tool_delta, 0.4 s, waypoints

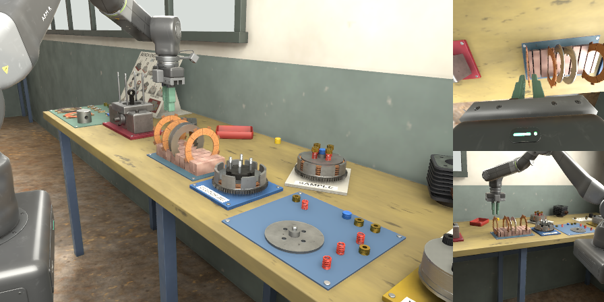R -171 217 1095, 0 100 0, 62 0 -79, 14. Base. Camera 360, 0 31 95, 100 -2 0

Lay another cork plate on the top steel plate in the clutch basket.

R499500526500500501500 B500500500
